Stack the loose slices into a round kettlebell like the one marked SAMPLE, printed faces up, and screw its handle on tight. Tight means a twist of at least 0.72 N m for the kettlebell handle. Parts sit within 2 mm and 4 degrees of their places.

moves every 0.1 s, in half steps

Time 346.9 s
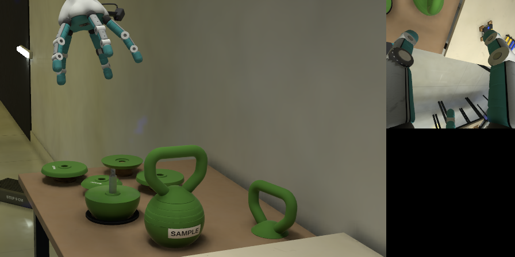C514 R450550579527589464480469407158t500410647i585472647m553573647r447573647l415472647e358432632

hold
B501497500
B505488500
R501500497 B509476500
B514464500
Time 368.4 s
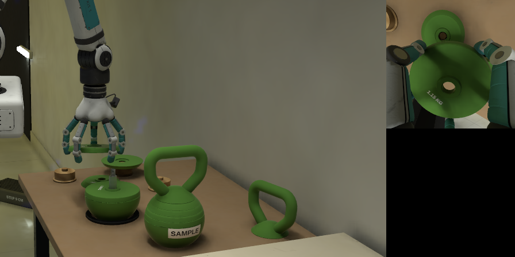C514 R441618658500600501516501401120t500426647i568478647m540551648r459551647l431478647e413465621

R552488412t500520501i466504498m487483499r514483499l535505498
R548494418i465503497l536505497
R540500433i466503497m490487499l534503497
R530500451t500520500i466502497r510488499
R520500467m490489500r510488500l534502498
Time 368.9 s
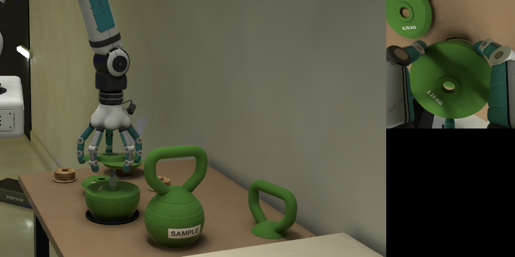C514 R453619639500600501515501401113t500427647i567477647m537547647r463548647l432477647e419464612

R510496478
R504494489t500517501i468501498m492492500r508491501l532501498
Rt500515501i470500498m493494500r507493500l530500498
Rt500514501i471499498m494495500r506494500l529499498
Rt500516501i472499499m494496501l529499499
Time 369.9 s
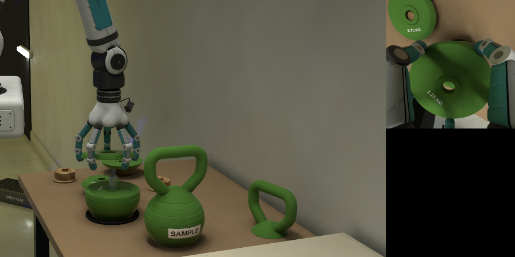C514 R450617644500600502516502401114t500427647i567477647m537548648r462548647l432477647e417463613

R445482582512500501500i465501497m490490499l535500497
R441488587514500502500i465500497r510490500
R440490589516500501500t500517501i467500497m493493500r508492500l533499498
R440492589516500501500t500515501i469500498m494495500r507494500l531499498
R442496588516500501500t500514502i471500499m495496501r506495501l529499499
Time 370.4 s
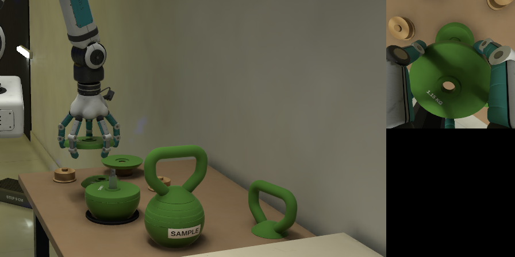C514 R434617668500599513515513402114t500426647i567477647m537548647r463548647l432477647e409463621

R443504586514500502500t500514501i472500499m496496501r505495501l528499499
R447520581510500502500t500517501
R450536578t500521501i467501498m492491500r509490500l533501498
R451546575t500522500i464502496m490489499r510489499l535501497
R451550575t500522500i465501497
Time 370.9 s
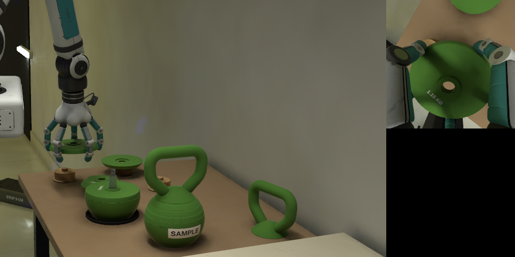C514 R420627690499598517515517403114t500427648i567477647m537548647r463548647l432477647e405472636

R452552573t500523500
R455552569t500518501i466500497m493492500r508491500l534500498
R468550550t500516501i468500498m494493501r507493501l533499498
R480546529i469500498m495494500l531499498
R492538510t499515501i471500498m495495500r506494501l530499499
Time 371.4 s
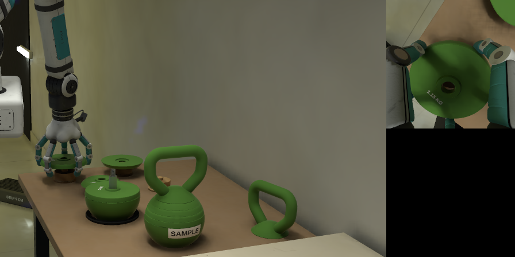C514 R411643704499598518515518403114t500426648i567477647m537548647r463548647l432477647e402486652

R499534503t500511502i478500500m496496500r505495500l522500500
R501522497t500504500i493500500m499498500r502498500l508500500
R501510497t500499500i501500500m500500501r500499500l500499500
R498502496r499500500l499500500
R498500496m500501500r499500500l499499500
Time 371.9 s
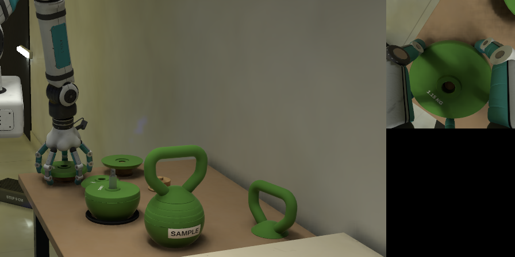C514 R411648704498598518515518403118t500424647i570477647m539550648r462549647l430476647e403491656

Rt500499500i500499500r499501500
Rt500497500i502498501m501502500r498502501l498499501
Rt500495499i506497500m505507499r494508500l493498500
Rt500495499i510497500m509515499r489517499l490497500
Rt500495500i511498500m512519498r486522498l489497500
Rt500497500i507499499m507512499r487522496l493499499
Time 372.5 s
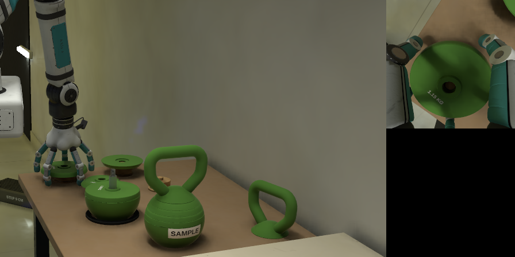C514 R411647705498598518515518403141t500418647i580473647m547563647r455560647l419473647e403491656

R499504494502500499500t500499500i501500500m502504500r490518496l498500500
Ri498501500l502501500
R498496496500500500500i498501500r499502500l502501500
R498488501496500502500i498501500m499499500r505493502l503501500
R499470503492500502500i498501500r506490503
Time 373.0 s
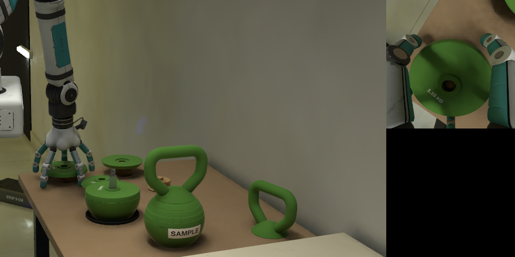C514 R411647704498599517515517403156t500417647i580474647m549567647r446575645l419474647e402491656

R500452500487500500500r505492502l502501500
R501440502483500497500
R501438502481500498500
R503450501484500499500
R503464501488500499500
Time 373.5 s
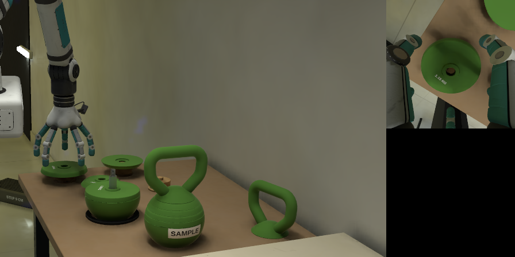C514 R411633705499600503516503401150t500417647i579474647m548566647r451567646l421475647e400484651

R499480498
hold
R499498498
hold
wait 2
R499510498
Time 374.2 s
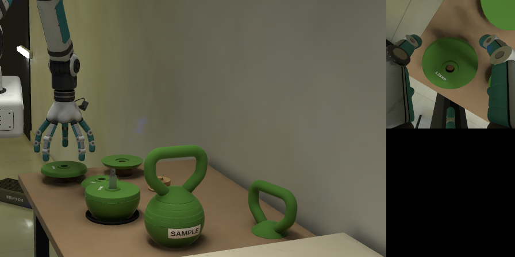C514 R411631705500600500516500401149t500417647i579474647m548566647r451567646l421475647e399483650

R497522499
R497538499
R497548499
R498548496
R499540498
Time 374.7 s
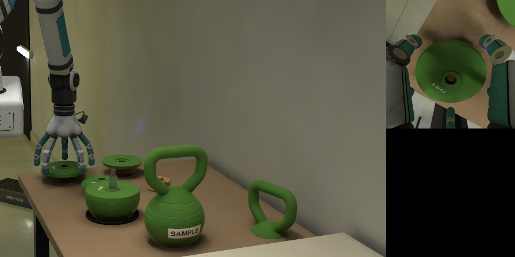C514 R411642705500600500516500401149t500417647i579474647m548566647r451567646l421475647e400490655

R499526498
R498516496t500501500m499499500r501498500
R499506498t500504500i496501499m497496500r503495500l504501499
R499502498t500508500i493502499m495493500r505493500l507502499
R499500498t500510500i490503500m494492500r506492500l510503500
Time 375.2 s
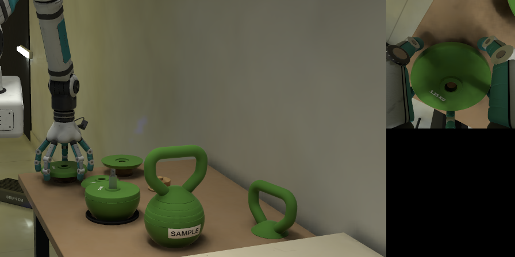C514 R411646705500600500516500401137t500423647i573476646m545561647r455562647l427476647e401493658

Rt500509500i490503500m493491500r507491500l510503500
R499500498t500507500i495502500m500501500r503496500l505502500
Rt500498501i495502501m496495501r504495501l505502501
Rt500506502i483506501m489485501r511485501l516505501
Rt500515502i471509500m481473499r518475500l528509500
Rt500520501i468510499m480472499r520473499l531510499
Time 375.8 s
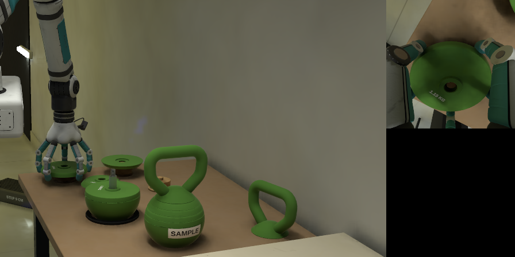C514 R411646705500600500516500401129t500426648i569477646m543558647r458558646l432478647e401494658

R500498500
R500494500499500498500i469511499
R500488500
R501474497
R503456492r518475499
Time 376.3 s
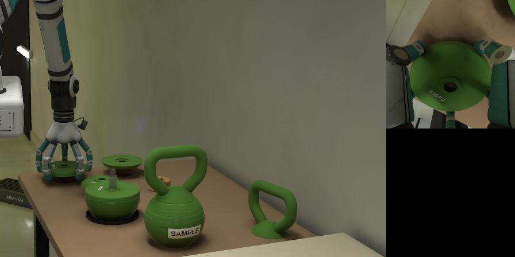C514 R411645705500600500516500401128t500426648i569477647m542557647r458557647l432477647e400493657

R514442474
R527432453
R541438431
R550446418
R556454411i469510499m483474499
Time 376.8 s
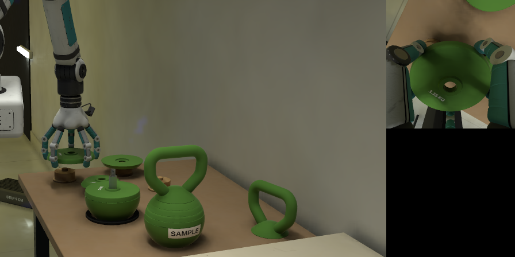C514 R420632691500600500516500401128t500426648i569477647m542557647r458557647l432477647e404479645

R555454413
R553454410
R555454409
R555454409
R554458411
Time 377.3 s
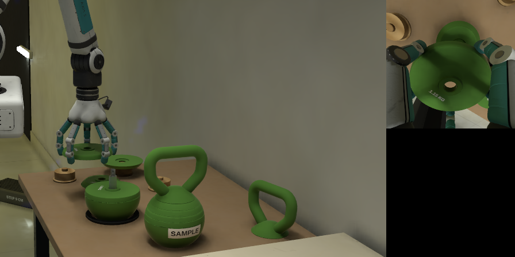C514 R435621668500600501516501401128t500426648i569477647m542557647r458557647l432477647e411468628

R555468409
R556478406
R555486409
R550494418
R540500433
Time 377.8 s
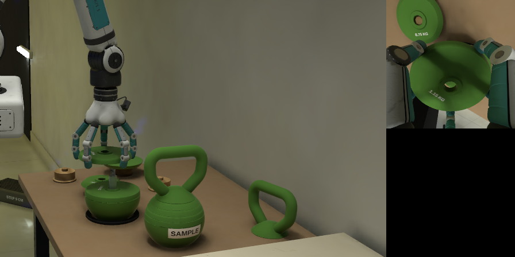C514 R449618644500600501516501401128t500426648i569477647m542557647r458557647l432477647e417463614

R530500451
R520498467r517474499l531509499
R511496480500500500500
R504494489
hold
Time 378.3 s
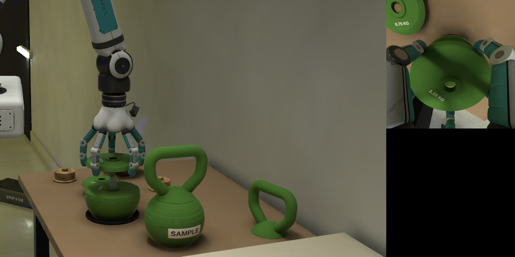C514 R454619636500600500515500401128t500426648i569477647m542557647r458557647l432477647e421464611

hold
hold
R499496498
R498498496
R498504496
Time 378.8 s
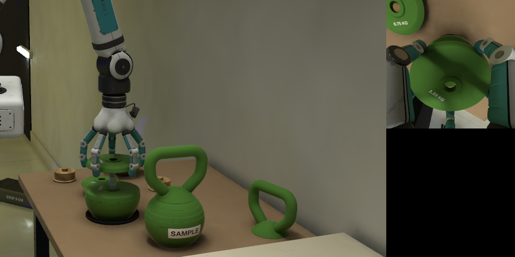C514 R455620636500600500516500401128t500426648i569477647m542557647r458557647l432477647e421464611

R498508496
R498514496
R498518496
R499524498
R499526498t500519500m484474498
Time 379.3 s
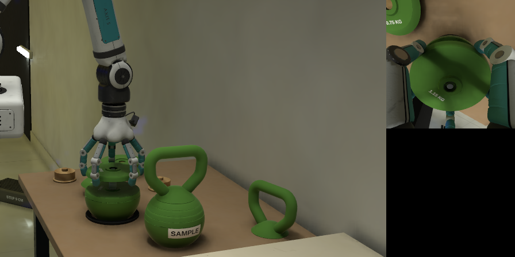C514 R454626636500600500515500401128t500426648i569477647m542557647r458557647l432477647e426468615

R499528498
R499528498i468509498
R499520498
R499514498t500514501i476507500m488480500r513481500l524507500
R499506498t500505501i492503501m496493501r504494501l508503501
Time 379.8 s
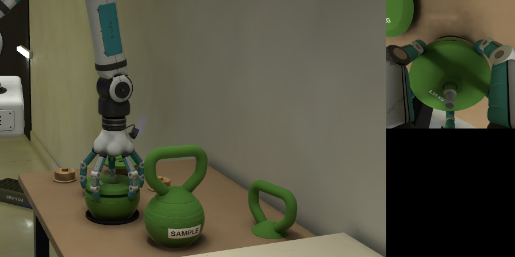C514 R454634636500600500515500401128t500426647i568476647m542556647r458556647l432476647e432473619

R499506498t500500501i500501500m500501500r500500501l500500501
R499508498t500499500i501500500r500501500
Rm500501500l501500500
R497504497i501500500r501499500l501500500
Rt500498500i502499500m502501500r500501500l499500500
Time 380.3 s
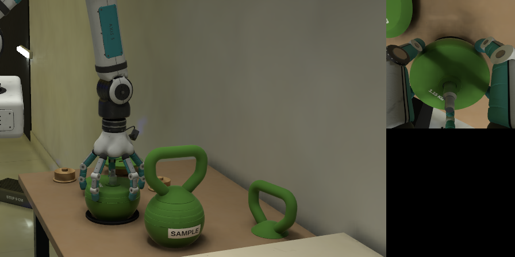C514 R455635636500600500515500401134t500423647i571476646m544559647r456560647l428475647e432474619

Rt500494499i507498500m504505500r497505500l495499500
Rt500493499i508498500m505508500r495507500l492499500
Rt500496500i505500500m503506500r496506500l495499500
Rt500499500i501501500r499503500l499500500
R499496498t500501500l501501500
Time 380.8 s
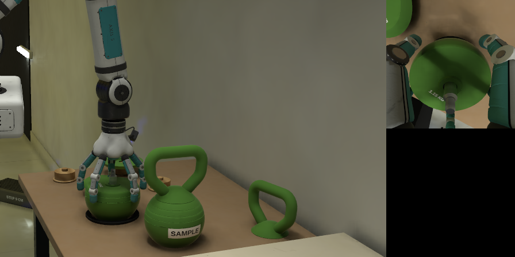C514 R454635636500600500515500401149t500417647i578474646m548566647r451566647l422474647e432475620

R499488498
R498476501t500504500i498501500m499499500r501499500l501501500
R495458509500498500500t500507500i495502500m497496500r503496500l504502500
R493440519498492501500t500510500i492503500m495493500r505493500l507502500
R489434529496480502500t500510500i490503500m494492500r506492500l510503500
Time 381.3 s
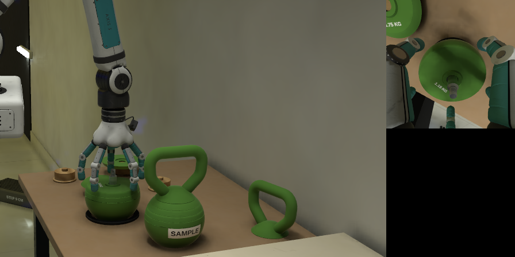C514 R454627638500600500518500402138t500424647i573476647m545563647r455563647l426476647e426469617

R489440538496466502500t500507500i489503500m494491500r506491500l511503500
R491454537495454502500t500505500i489503500m493491500r506491500l511504500
R492470535493448503500t500504500i489503500m493491500r507490500l511504500
R491486537491442504500t500505500i489504500m493491500r507490500l511504500
R489494543491436504500t500506500i489504500m493490500r507490500l511504500
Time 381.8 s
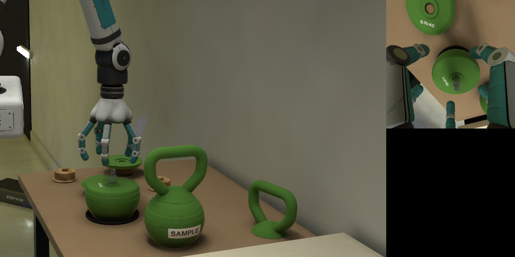C514 R451617649499600493557495418110t500434647i557481646m536550647r464549647l442481647e417465618

R486498551490428507500t500508500i489504500m493490500r507491500l511503500
R486498555488422508500t500509500i489504500m493490500r507491500l511503500
R485498558487420506500t500509500i489503500m493490500r507490500l512503500
R482498557487420506500t500509500i495501500m497496500r503496500l505502500
R482498557485422507500t500509500i495501500m497496500r503496500l505502500
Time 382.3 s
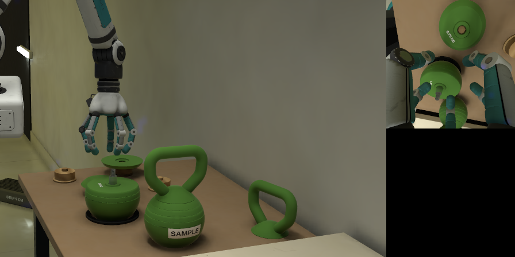C514 R448617663503598482597493477080t500447647i542486647m526536647r473537647l457486647e415470629

R484498556484422507500t500510500r502497500l503501500
R484500556484422507500t500503500i494502499m496495499r504495499l506502499
R483500558484422507500t500513497i480507494m487483494r513482494l520507494
R483498558481422507500t500502500i500501500m500499500r500499500l501500500
R483498558479422507500t500504500i499501500m499498500r501498500l502501500
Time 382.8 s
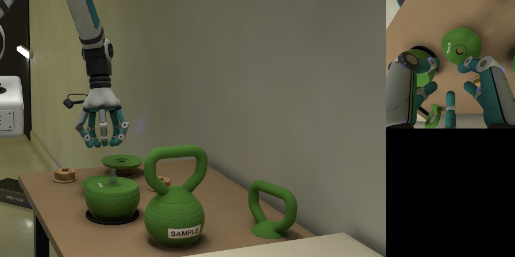C514 R444617679514595471588502548053t500460645i530490644m518526644r482525644l470490644e410476640

R481498559477422508500t500498502i510497503m507508503r494509503l490497503
R481500559475422507500m504505501l494498501
R481500559474424505500t500499500i505498501
R481498559472424506500
R481498559469424505500
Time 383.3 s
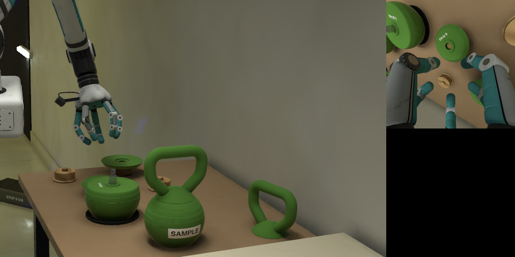C514 R440617696531588465534524591068t500458647i539487647m525533647r476534647l461487646e402485651

R481500559469426503500
R482500557469430503500
R483500554470434501500
R486506546471442500500
R486514542471446500500
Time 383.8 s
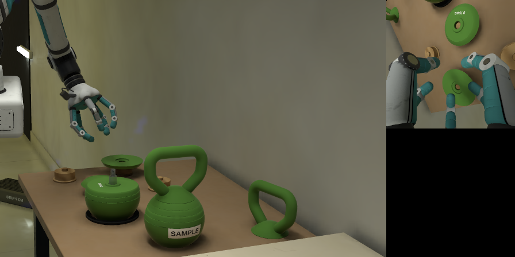C514 R436617711551579466476551582068t500458646i540487647m525534647r476534647l460487646e394496660

R486524542469444499500
R485532544463440497500
R484538547460438494500
R485540549460440494500
R485536544466450493500
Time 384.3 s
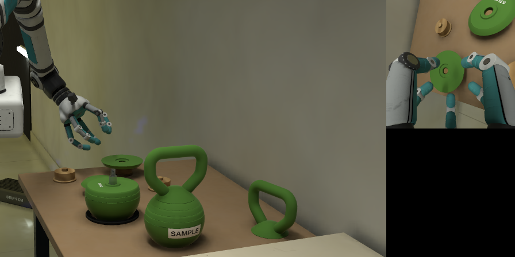C514 R433626724570567473444574537068t500458646i540487647m525534647r476534647l460487646e387512668

R488528536475462494500
R492518526485478496500
R495510513
R498504505500498500500
hold
